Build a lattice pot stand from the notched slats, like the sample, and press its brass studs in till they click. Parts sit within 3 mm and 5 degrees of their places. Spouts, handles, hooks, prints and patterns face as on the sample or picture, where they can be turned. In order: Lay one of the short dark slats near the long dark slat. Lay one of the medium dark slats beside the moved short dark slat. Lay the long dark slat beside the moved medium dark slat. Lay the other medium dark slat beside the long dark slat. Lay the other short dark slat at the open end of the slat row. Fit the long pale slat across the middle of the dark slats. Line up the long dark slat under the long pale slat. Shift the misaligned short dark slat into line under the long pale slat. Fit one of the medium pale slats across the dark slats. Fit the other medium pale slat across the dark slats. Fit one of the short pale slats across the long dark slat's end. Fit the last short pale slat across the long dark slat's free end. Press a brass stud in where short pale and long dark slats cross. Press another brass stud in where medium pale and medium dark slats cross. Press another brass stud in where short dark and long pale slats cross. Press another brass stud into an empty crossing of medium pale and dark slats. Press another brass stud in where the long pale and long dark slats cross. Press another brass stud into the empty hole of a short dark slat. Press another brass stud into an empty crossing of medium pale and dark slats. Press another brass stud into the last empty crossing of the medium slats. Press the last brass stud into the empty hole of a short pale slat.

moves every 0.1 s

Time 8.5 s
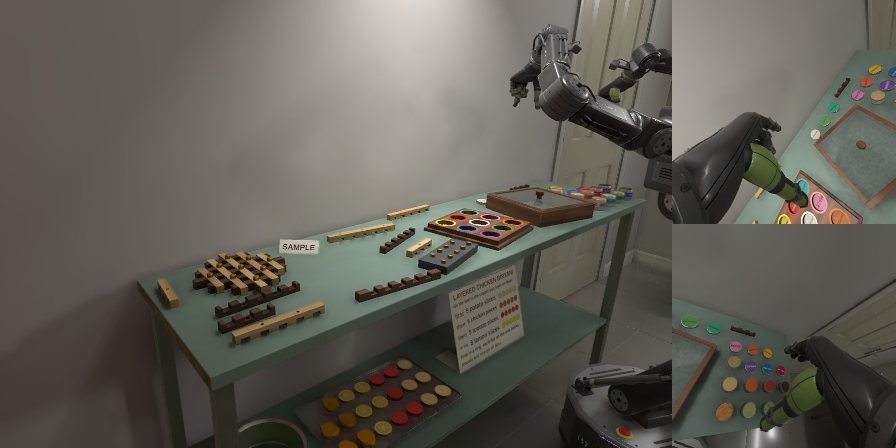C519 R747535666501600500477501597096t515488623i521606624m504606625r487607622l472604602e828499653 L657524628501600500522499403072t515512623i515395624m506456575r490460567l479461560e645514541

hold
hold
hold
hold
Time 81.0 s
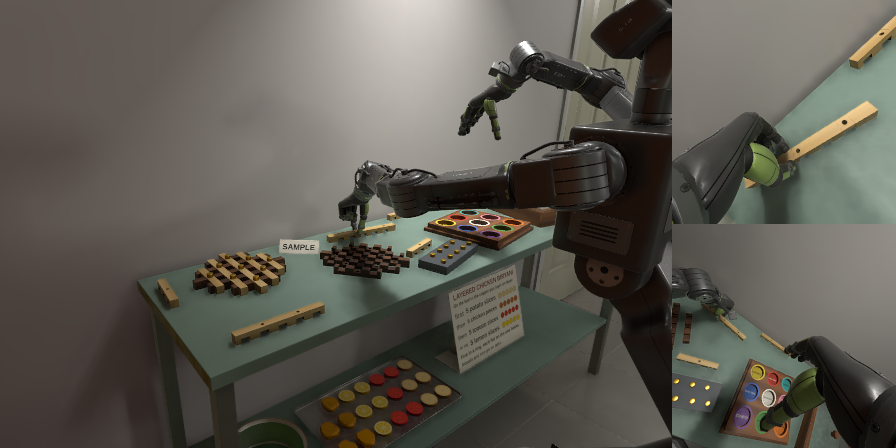C519 R602539565500600500439500580096t515488623i521606624m504606625r487607622l472604602e687509571 L520615580500600500548499412006t515469624i516441625m506456572r490460564l479461557e543560483

Li501509497m500500497r500500497
Lm500500497r500500497l500500498
Lm500500497r500500497l500500498
hold
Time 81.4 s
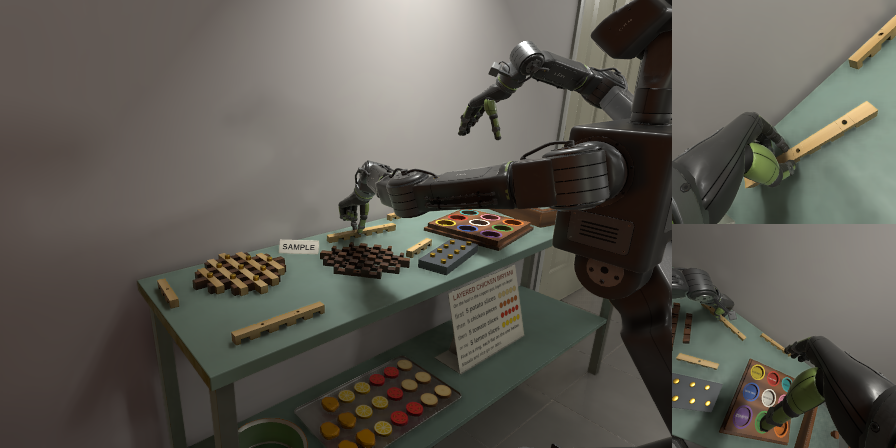C519 R602539565500600500439500580096t515488623i521606624m504606625r487607622l472604602e687509571 L520615580500600500548500412005t515469624i516440625m506456569r490460560l479460555e543560483

L500498499m500500497r500499497l500499498
L500495499
L501491499m500500497l500499498
L501484498t501492498m500500497r500499499
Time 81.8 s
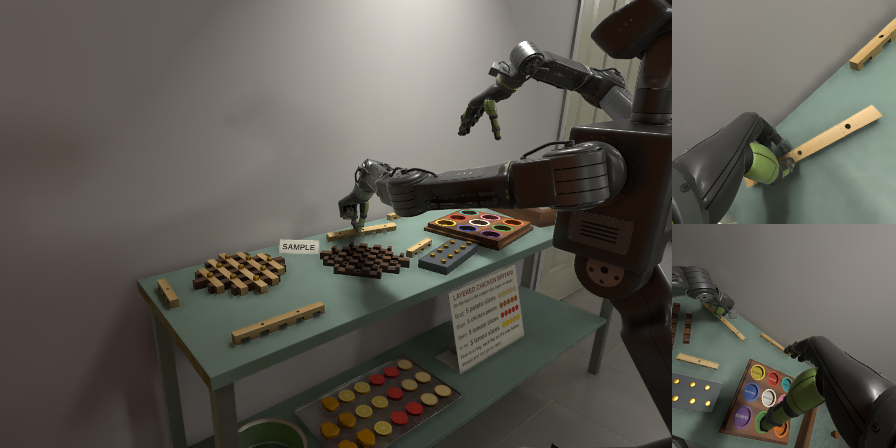C519 R602539565500600500439500580096t515488623i521606624m504606625r487607622l472604602e687509571 L520613580500600499548499412000t515465623i516444624m506456565r490459557l478459552e543559483

L501477497501499500500t501493498i501508498m500499498
L501475487501495500500i501507498r500499499
L501479474500490500500t502491497r499499499
L500484464500485499500t502490497i501506498e479494470
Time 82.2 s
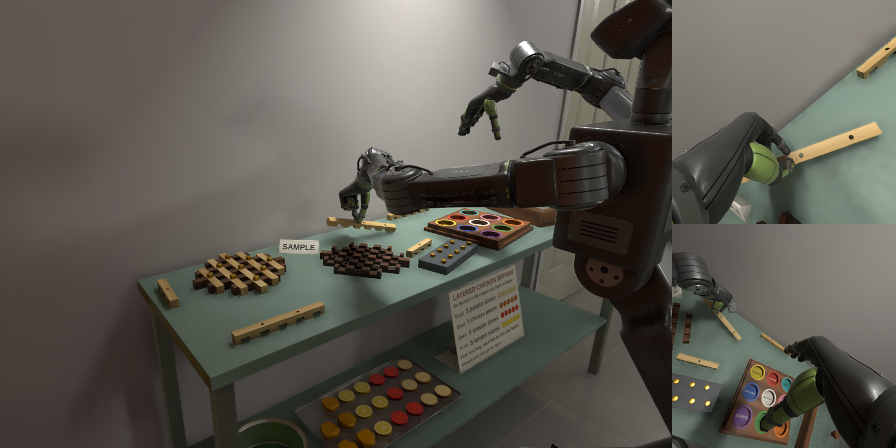C519 R602540565500600500439500580096t515488623i521606624m504606625r487607622l472604602e687509571 L520604575500600500555500416000t514465623i516446624m507455563r490458556l478459551e537557476

L501489458501483499500r500499499
L501493456501482499500t503490497
L501496456500482499500
L501498456500482499500
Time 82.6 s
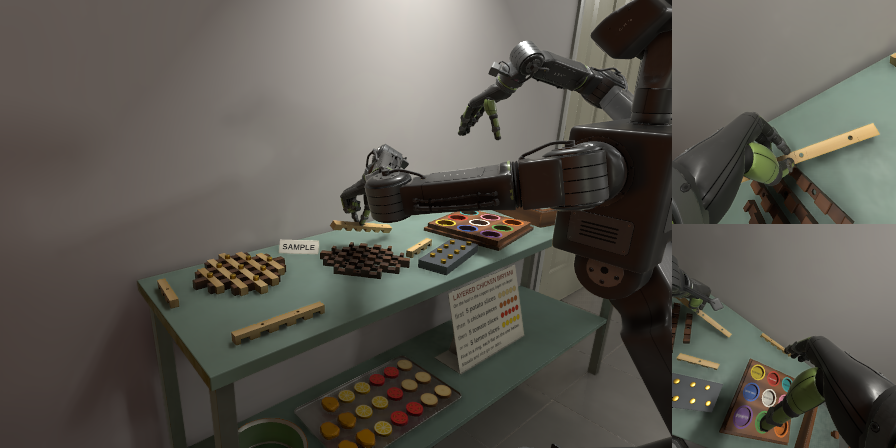C519 R602539565500600500439500580096t515488623i521606624m504606625r487607622l472604602e687509571 L520601559501600502573501431000t514465623i517445624m507455563r490457556l478459551e529556462

L502500456500482499500
L502502456500482499500
L502504456500482499500
L501506459500483499500
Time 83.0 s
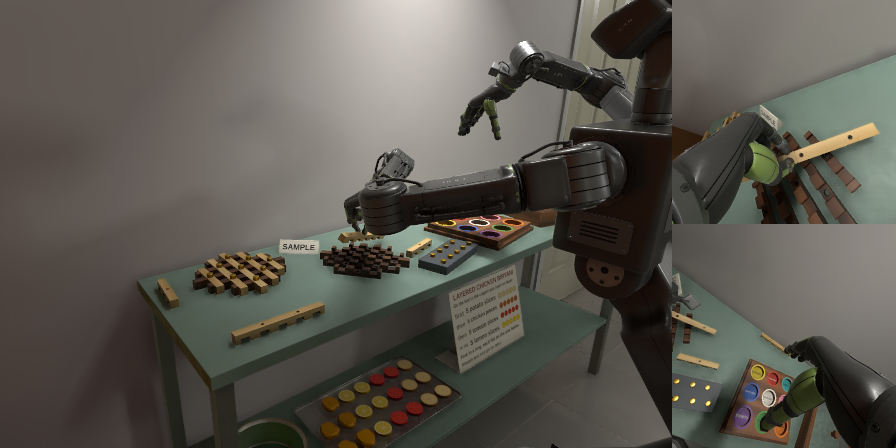C519 R602539565500600500439500580096t515488623i521606624m504606625r487607622l472604602e687509571 L520601540501600503588501453000t514465623i517445624m507455563r490457556l478459551e526558449

L501509463500484499500e497502479
L501511472500488499500
L501511482500492500500
L501508490
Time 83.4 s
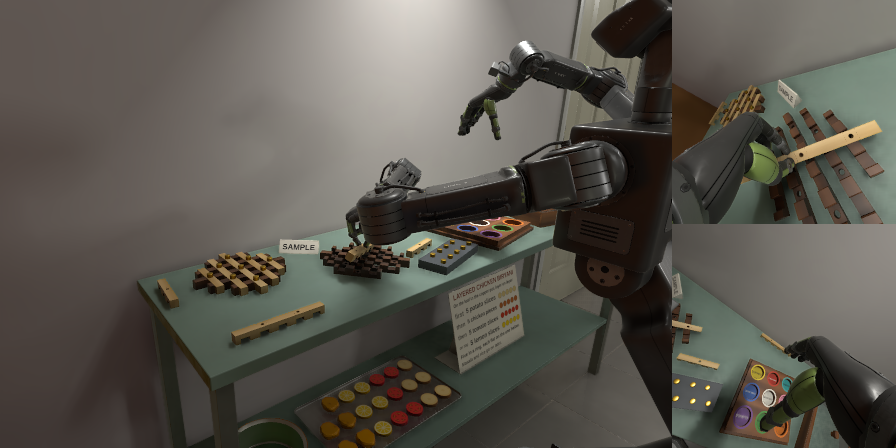C519 R601539565500600500439500580096t515488623i521606624m504606625r487607622l472604602e687509572 L521606525501600505596500474000t515465623i517445624m507455563r490457556l478459551e525560441

L501503496499498500500
hold
hold
hold
hold
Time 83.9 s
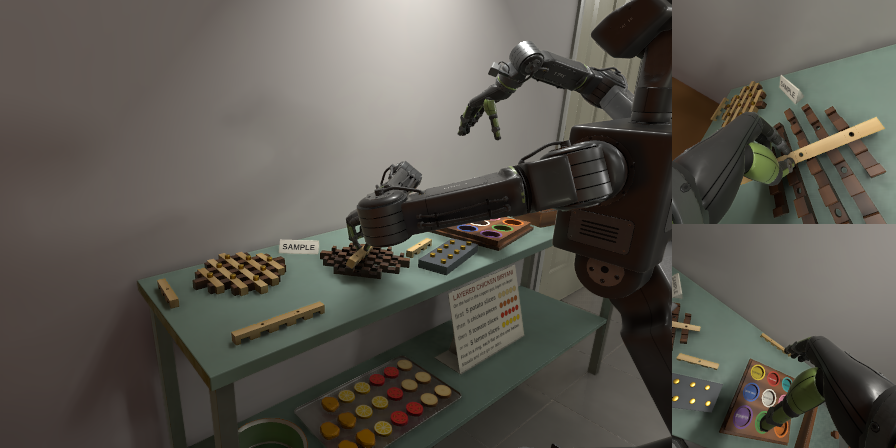C519 R601539565500600500439500580096t515488623i521606624m504606625r487607622l472604602e687509572 L521607524501600504597500475000t515465623i517445624m507455563r490457556l478459551e525560441

hold
L501498500
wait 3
L501500500500500497500
L500501500501499493500
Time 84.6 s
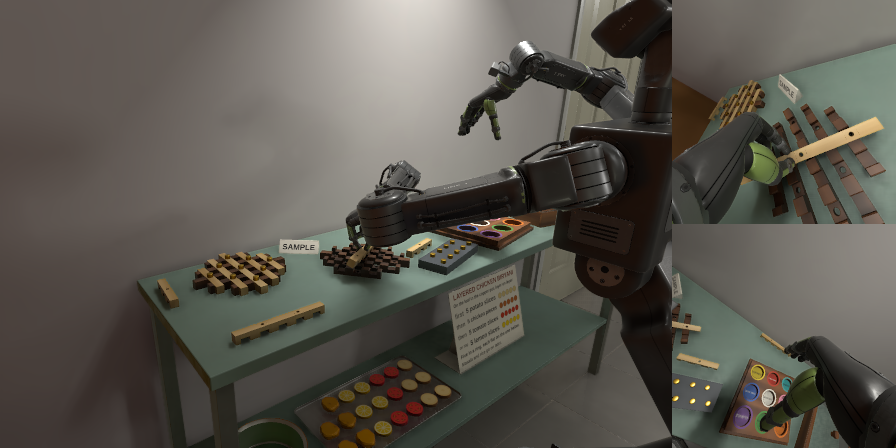C519 R602539565500600500439500580096t515488623i521606624m504606625r487607622l472604602e687509572 L521608525504600504597497475000t515465623i517445624m507455563r490457556l478459551e525560441

L499502500501497489500
L498502500500497487500
L498503500500497486500t504490497i501507498
L499503499500497486500
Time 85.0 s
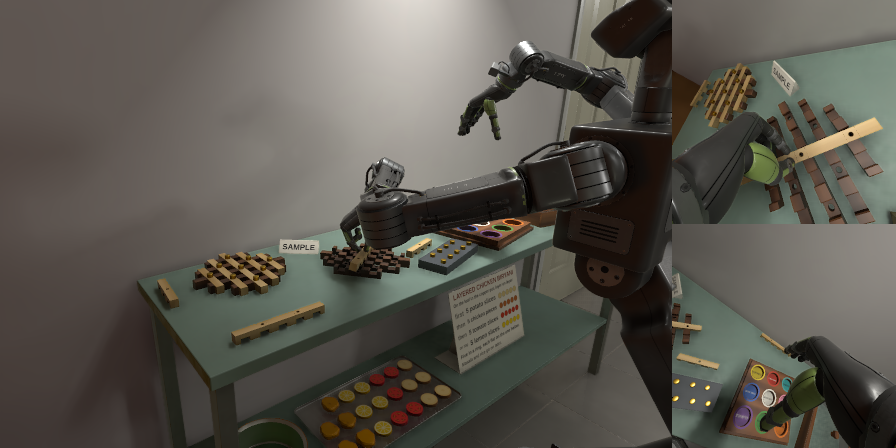C519 R601539565500600500439500580096t515488623i521606624m504606625r487607622l472604602e687509572 L520609525524597505595477480000t516465623i516445624m507455563r490457556l478459551e525561440

L499503499500497487500
L499503500500498488500
L500502500500498490500t499492498i501508498
L500501499500498493500t498495499i501506498
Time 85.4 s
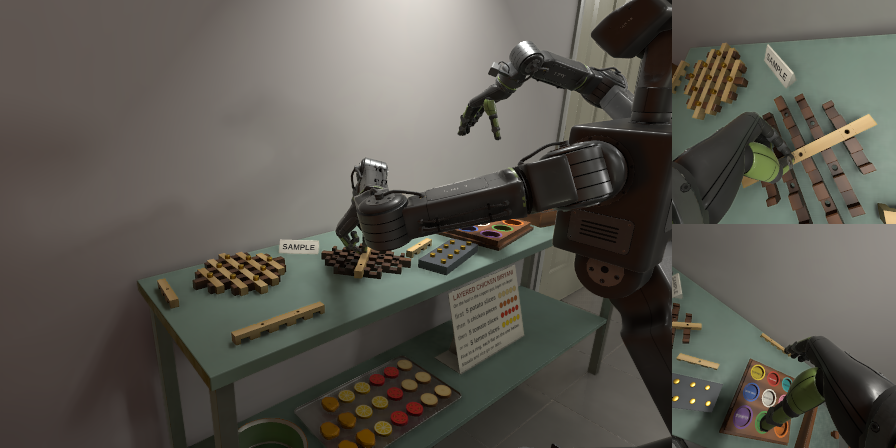C519 R601539565500600500439500580096t515488623i521606624m504606625r487607622l472604602e687509572 L520611525540592506591462484000t517460623i517449624m507455563r490457556l478459551e525561440

L500501499500499496500
Lt498504502i499493502m500502511r500503510l501502509
hold
hold
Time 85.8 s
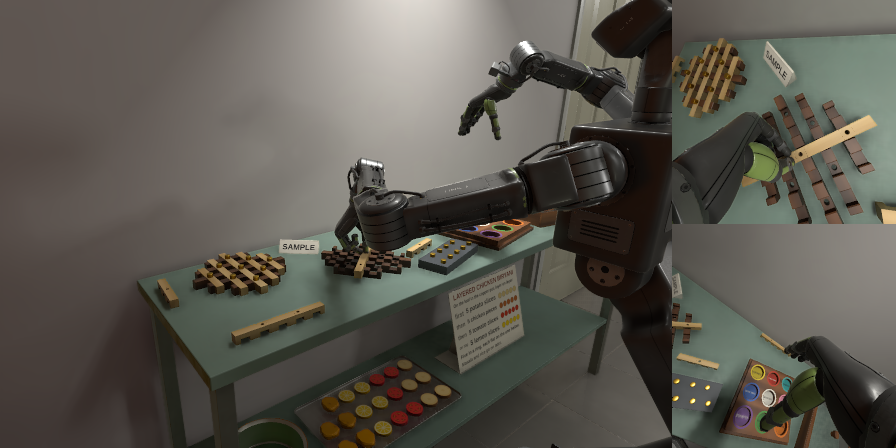C519 R602539565500600500439500580096t515488623i521606624m504606625r487607622l472604602e687509572 L520611525542591506590459484000t515464624i517448624m507457573r490460565l479461559e525562440

Li499492502
Li498492503r500500501
Li498491503
Li498490503
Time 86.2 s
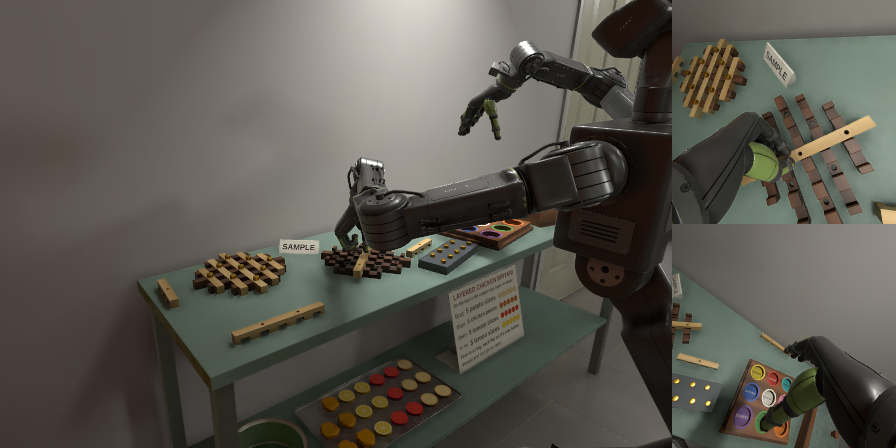C519 R602539565500600500439500580096t515488623i521606624m504606625r487607622l472604602e687509572 L520610525542591506590460484000t515464625i517447624m507457574r490460566l479461560e525561440

Li498489503
L501499500500500500500
Li498488503
Li499493501
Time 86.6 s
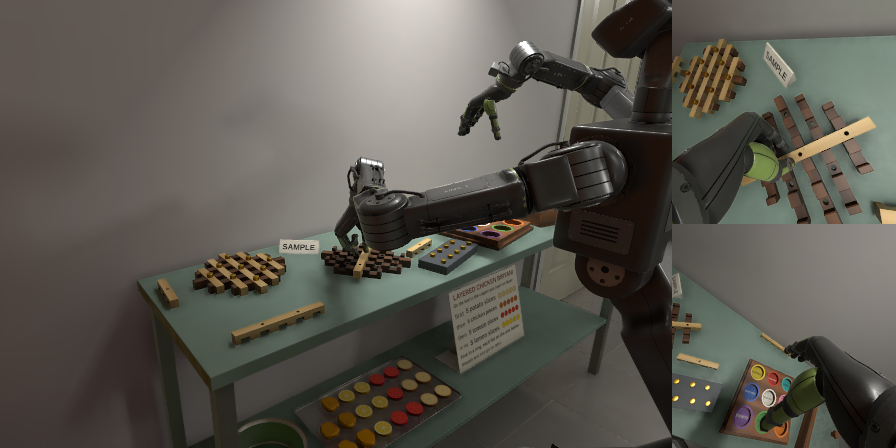C519 R601540565500600500439500580096t515488623i521606624m504606625r487607622l472604602e687509572 L520610525542591506590459484003t515464625i515436627m507457574r490460566l479461560e525561440

Li500503499
Li501506499
L501497499i501505499
L501494499
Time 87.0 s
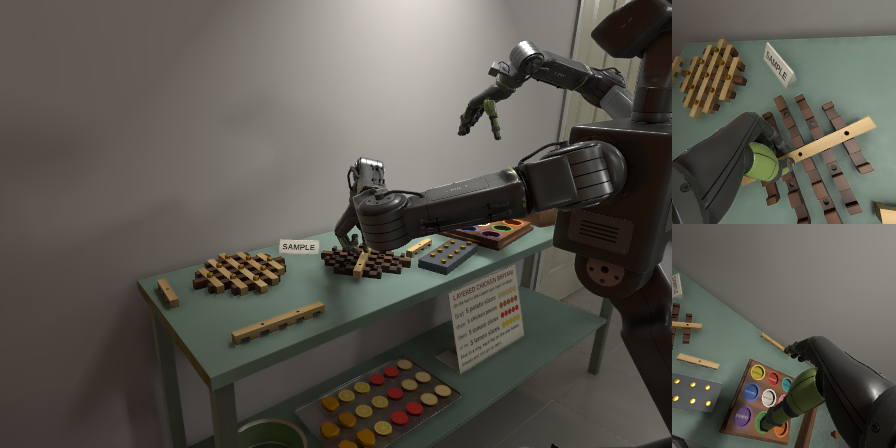C519 R601539565500600500439500580096t515488623i521606624m504606625r487607622l472604602e687509572 L520610525542591506590459484000t515464625i516442626m507457574r490460566l479461560e525561440

L501492499500500502500t500508500i499492499
L502493499499502508500t500511500i499489500
L504494499498503513500i499490500
L505495500499503515500
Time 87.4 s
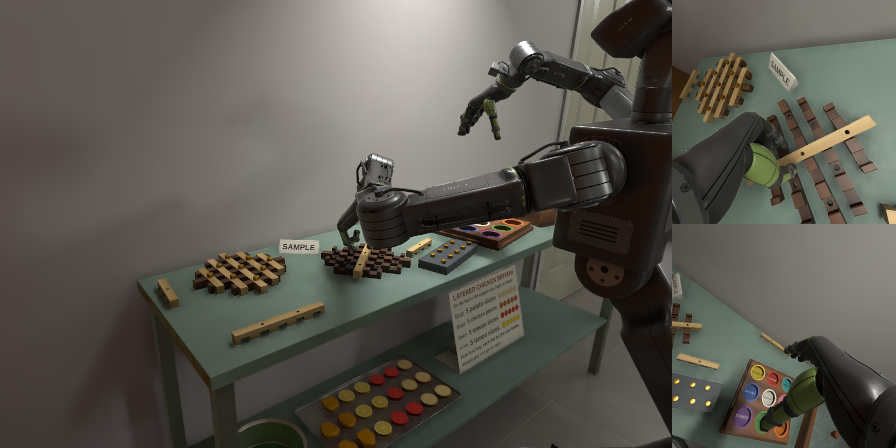C519 R601539565500600500439500580096t515488623i521606624m504606625r487607622l472604602e687509572 L520608525530595504594472482015t515475625i515432626m507457574r490460566l479461560e525560441

L505495499499503515500
L504496499498503514500
L504496499498503514500
L504496499498502514500
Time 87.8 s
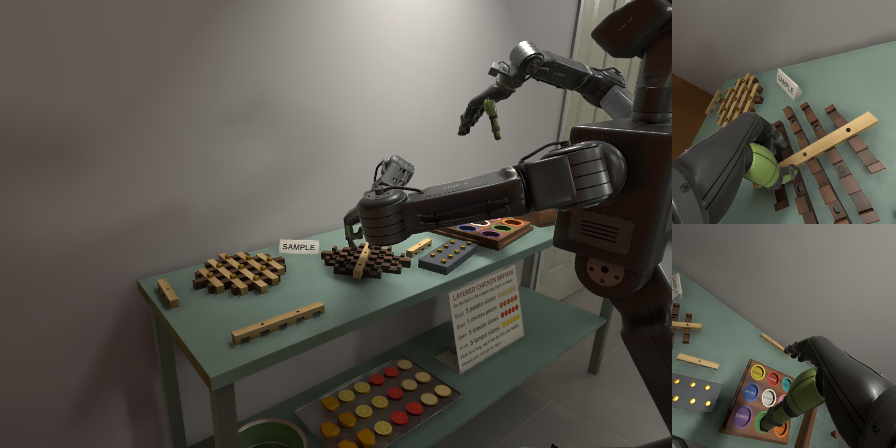C519 R602539565500600500439500580096t515488623i521606624m504606625r487607622l472604602e687509572 L521607524511599501597490478016t515475625i515431626m507457574r490460566l479461560e525560442

L504496499499502512500
hold
L502499499500501502500
hold
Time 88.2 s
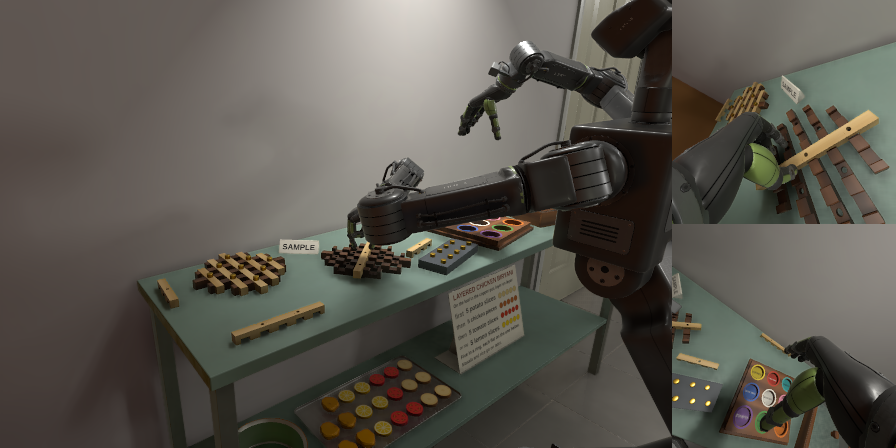C519 R602539565500600500439500580096t515488623i521606624m504606625r487607622l472604602e687509572 L521606524500600500597500476016t515475625i515431626m507457574r490460566l479461560e525560443

hold
hold
L500498500500504500500t500498500i500503500
L500497501500509500500
L500496501500514500500
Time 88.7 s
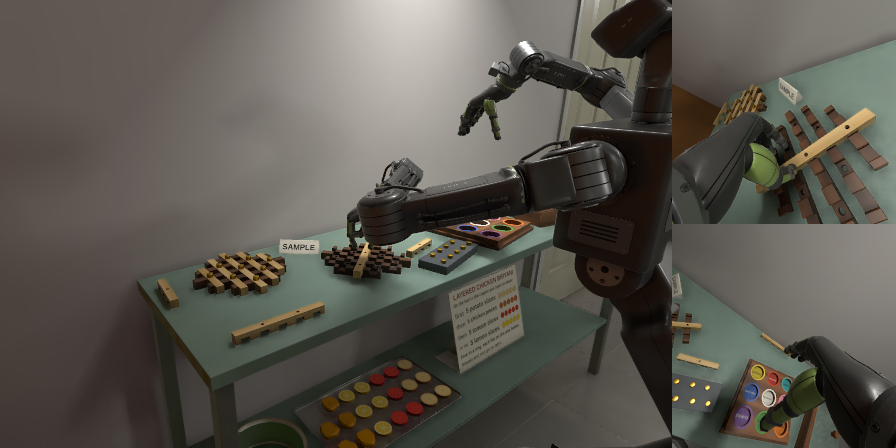C519 R602539565500600500439500580096t515488623i521606624m504606625r487607622l472604602e687509572 L521606524500600500596500472015t515474625i515432626m507457574r490460566l479461560e525560442

L500496501500517500500
L500496502500519500500e497492487
L499497503500519500500
L499498503500519500500
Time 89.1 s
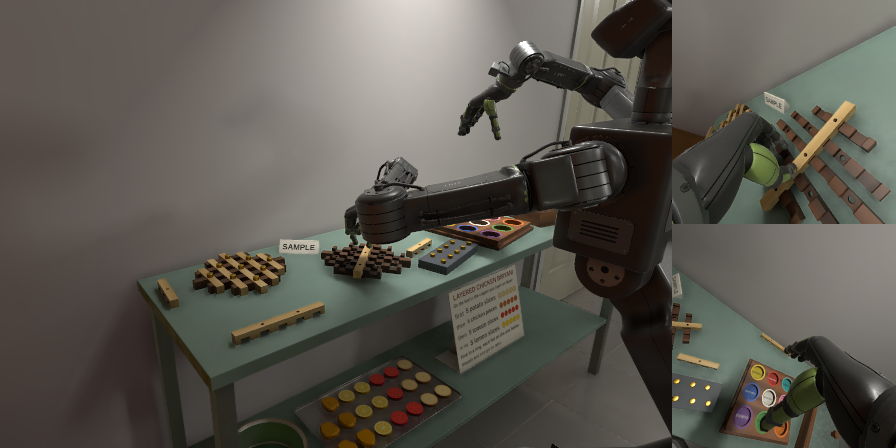C519 R602539565500600500439500580096t515488623i521606624m504606625r487607622l472604602e687509572 L521605526500600500583500445013t515473625i515434626m507457574r490460566l479461560e524557436

L500498503500519500500
L500498503500519500500
L499498502500519500500
L499498502500519500500
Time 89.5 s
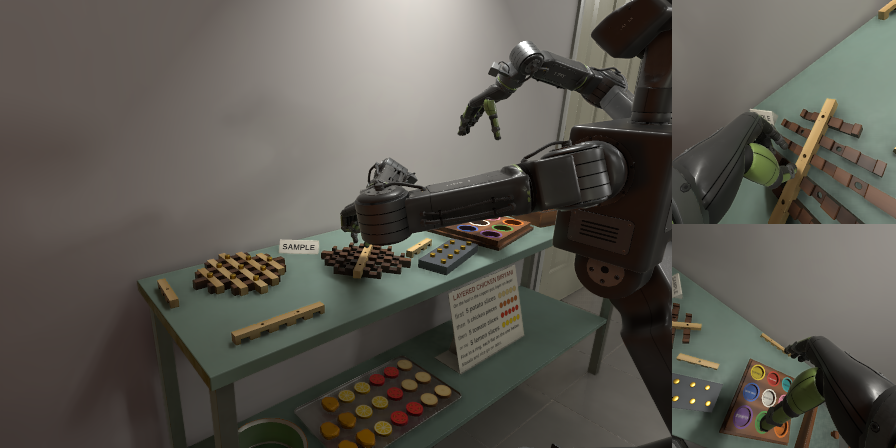C519 R601539565500600500439500580096t515488623i521606624m504606625r487607622l472604602e687509572 L520604527500600500564500423013t515473625i515434626m507457574r490460566l479461560e523556431

L500498503500519500500
L500498503500519500500
L499498503500519500500
L499498503500519500500
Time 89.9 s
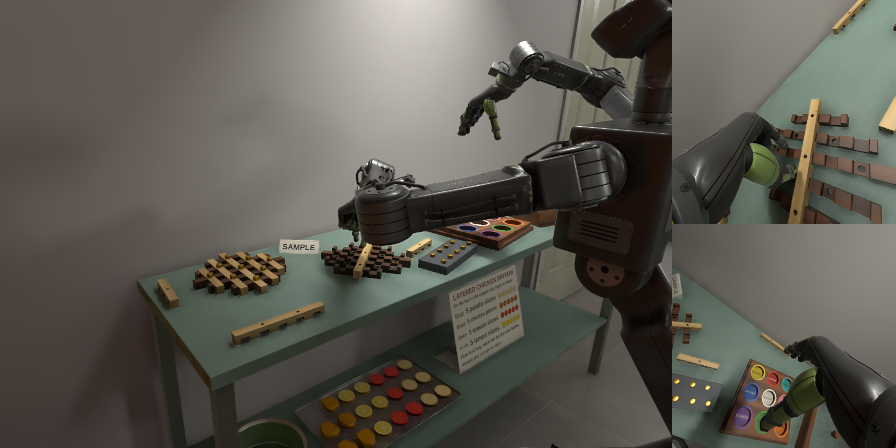C519 R601539565500600500439500580096t515488623i521606624m504606625r487607622l472604602e687509572 L519604528500600499539500408013t515473625i515434626m507457574r490460566l479461560e523555429

L500498503500519500500
L500498503500519500500
L500498503500519500500e499496505
L500498503501519500500
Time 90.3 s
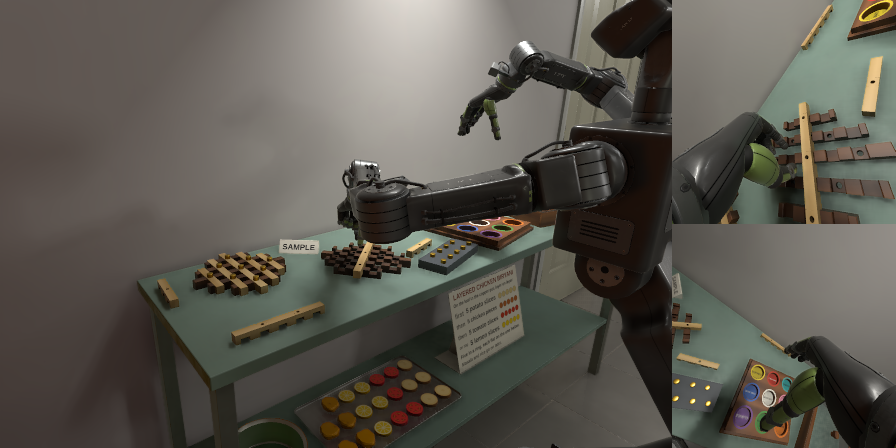C519 R601539565500600500439500580096t515488623i521606624m504606625r487607622l472604602e687509572 L519604530500600500512500401013t515473625i515434626m507457574r490460566l479461560e523554430

L500499503500519500500
L500499503500518500500
L501499502500517500500
L501499501500513500500
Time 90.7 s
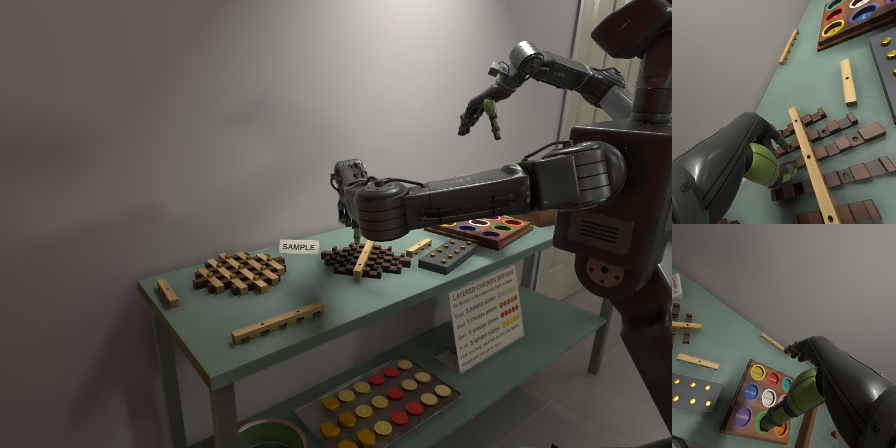C519 R601539565500600500439500580096t515488623i521606624m504606625r487607622l472604602e687509572 L518604531500600500485500401013t515473625i515434626m507457574r490460566l479461560e523555433

L500498501500509501500
L501499501500505501500
L501499500500502500500
hold
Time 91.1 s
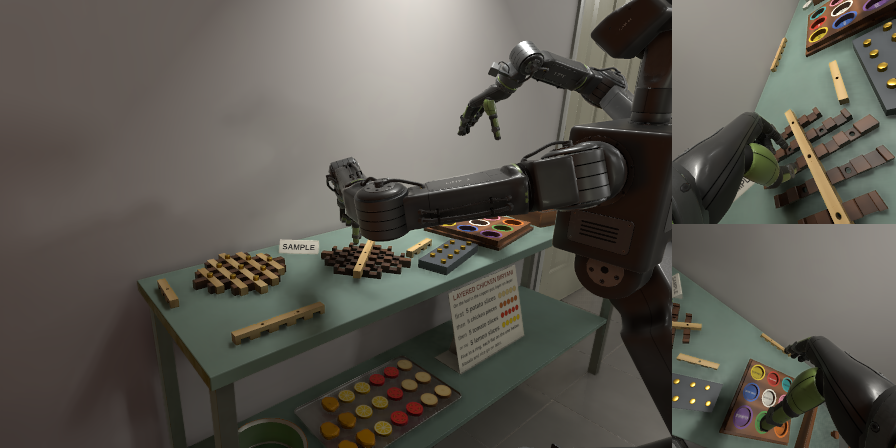C519 R601539565500600500439500580096t515488623i521606624m504606625r487607622l472604602e687509571 L518604532500600500476500403013t515473625i515434626m507457574r490460566l479461560e523555435

hold
hold
L500506499
L499515499
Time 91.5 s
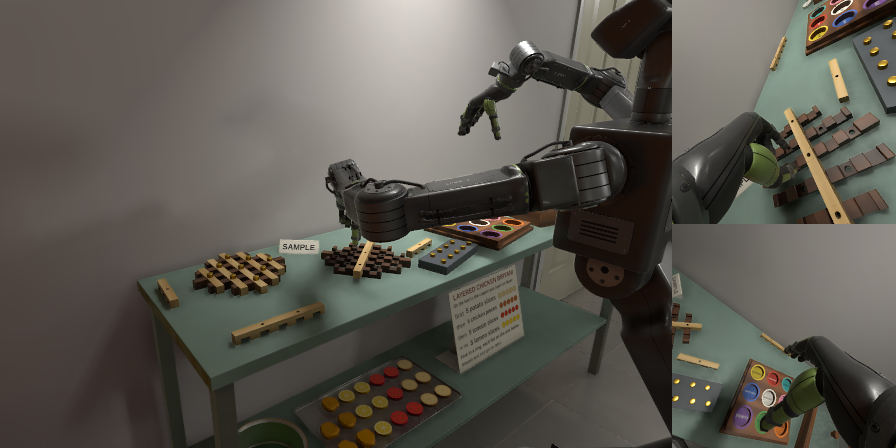C519 R602539565500600500439500580096t515488623i521606624m504606625r487607622l472604602e687509572 L518606532500600500476500403013t515473625i515434626m507457574r490460566l479461560e523555435

L500519499
L501517499
L501513499
L501509500
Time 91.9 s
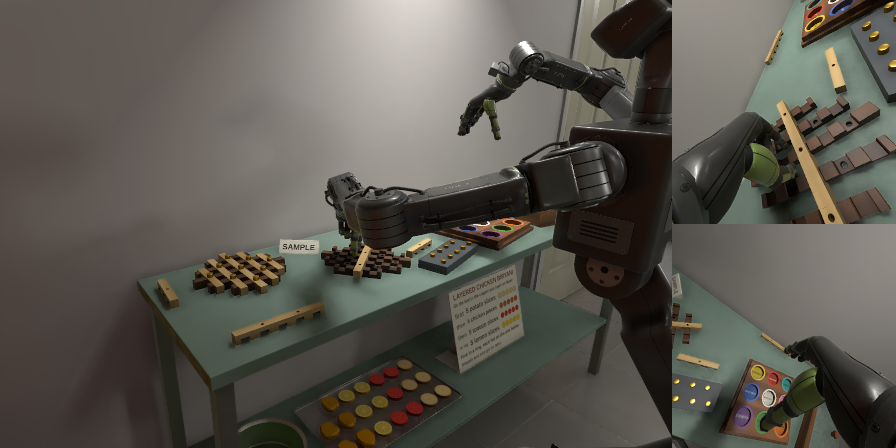C519 R601539565500600500439500580096t515488623i521606624m504606625r487607622l472604602e687509572 L517613531500600500476500403013t515473625i515434626m507457574r490460566l479461560e524559435

L501504500
hold
hold
Lt500494500i500506500
hold
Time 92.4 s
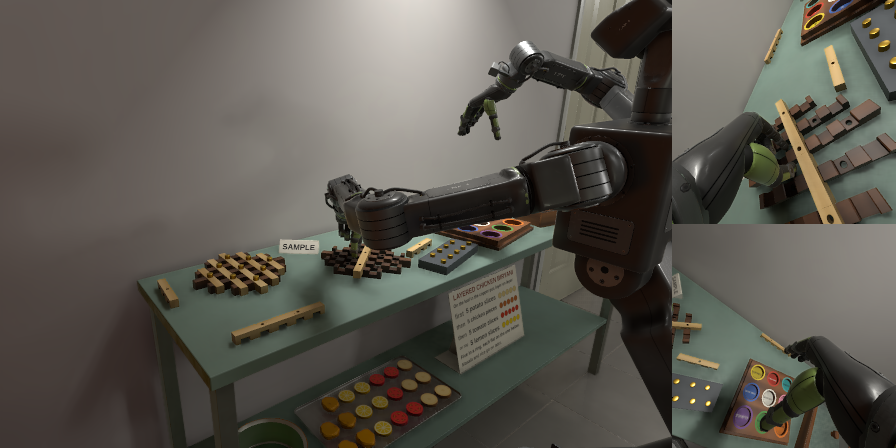C519 R601539565500600500439500580096t515488623i521606624m504606625r487607622l472604602e687509572 L517614532500600500476500403009t515470625i515437626m507457574r490460566l479461560e524559435

Lt501494500i501507500
Lt500496500i500503500
Lt501495498i501506498r500500499l500500499
Lt501492497i502509497m500500497r500500497l500500497
Li501508497
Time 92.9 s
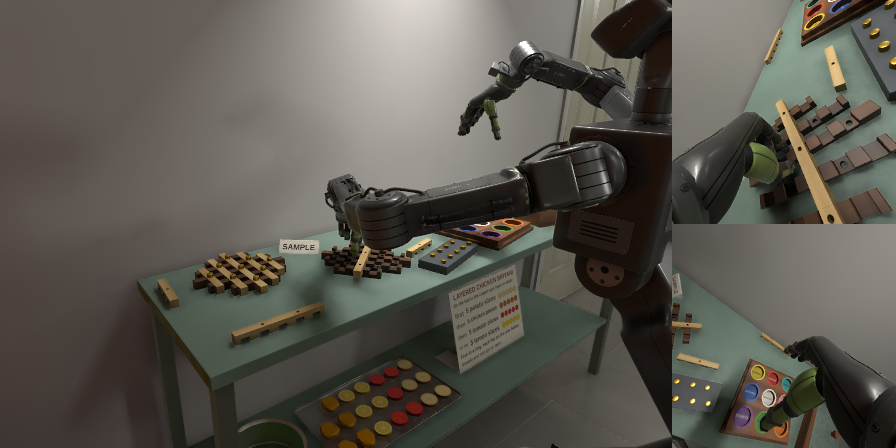C519 R601539565500600500439500580096t515488623i521606624m504606625r487607622l472604602e687509572 L517614532500600500476500403002t515466624i516442625m507457573r490460565l479461559e524559435

Li501507498m500500497r500500497l500500497
Lt500496499m500500497r500500497
Lt501495499i501505499m500500497l501499498
Lt501494499i501506498m500500497r500499497l501499498
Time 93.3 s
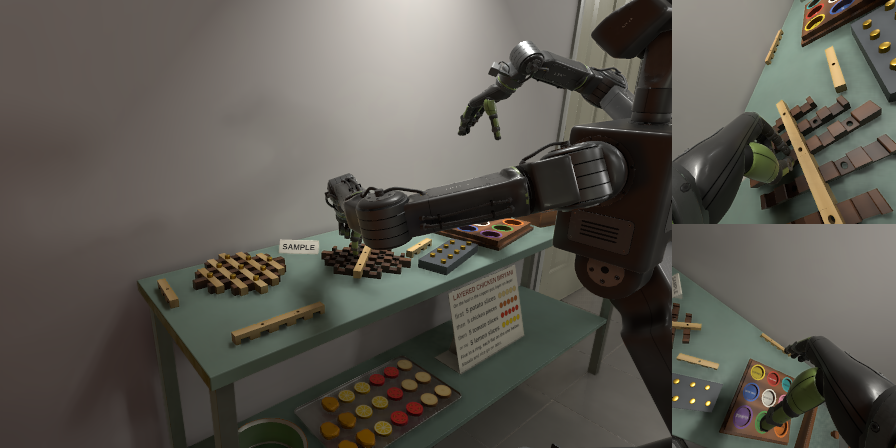C519 R602539565500600500439500580096t515488623i521606624m504606625r487607622l472604602e687509572 L517614532500600500476500403000t516463623i517445624m507457569r490460561l479460556e524559435

L501498499t500493498i501507497m500500497l500499498
L501491499t500492497i501508497m500500497r500499498l500500498
L501484500t500494498i501506498m500500499
L502479500t500500499i500499499m500500502r500500502l500500502
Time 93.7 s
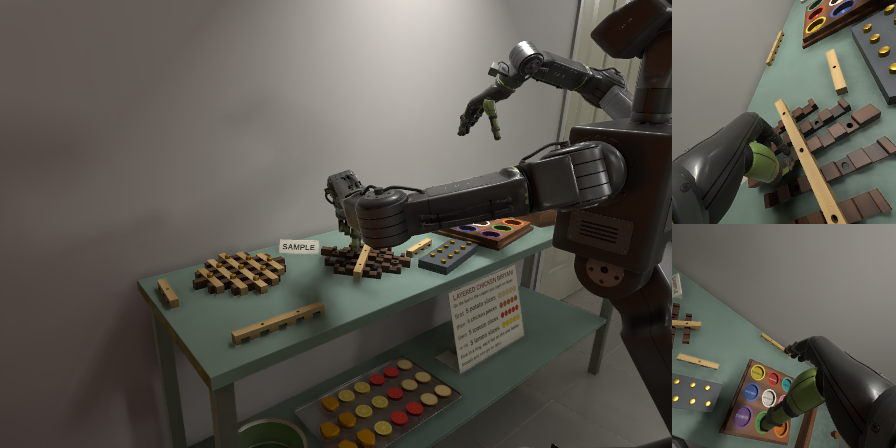C519 R601540565500600500439500580096t515488623i521606624m504606625r487607622l472604602e687509572 L517611532500600500476500403000t515462623i516446624m507457566r490459558l479460553e524558435

L502480499t500508501i499491501m500502504r500501506l500501504
L501485499t500510501i499488501m499500507l500501503e498491502
L501492499r500500504l500500502
L501494500m500499504l500500502
